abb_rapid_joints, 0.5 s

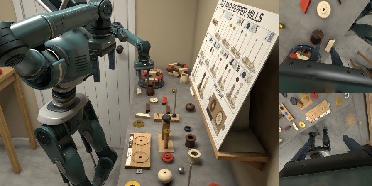R joints 138 52 -101 123 -50 97 -109, 300 -184 366, 0 0 -100, 0 -100 0, 110. L joints 107 98 -121 135 -101 82 -21, 275 371 100, 1 0 -100, -86 -52 0, 36. Torso joints 456. Base. Camera 646 -853 662, -28 85 -45, 95 31 0
T_ROB_R: MoveAbsJ [138.4,51.6,-100.7,123.2,-50.1,97.1,-108.7], vmax, fine, tool0;
T_ROB_R: g_MoveTo 110.0;
T_ROB_L: MoveAbsJ [107.5,98.0,-121.0,134.5,-101.5,81.7,-20.9], vmax, fine, tool0;
T_ROB_L: g_MoveTo 35.8;
Set_torso [456.3];
Set_base [0.0,0.0,0.0];

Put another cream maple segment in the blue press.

T_ROB_R: MoveAbsJ [138.5,51.7,-100.7,123.2,-50.1,97.2,-108.8], vmax, fine, tool0;
T_ROB_L: MoveAbsJ [103.9,59.8,-119.8,134.0,-97.6,71.9,53.3], vmax, fine, tool0;
Set_base [0.1,-0.2,0.0];
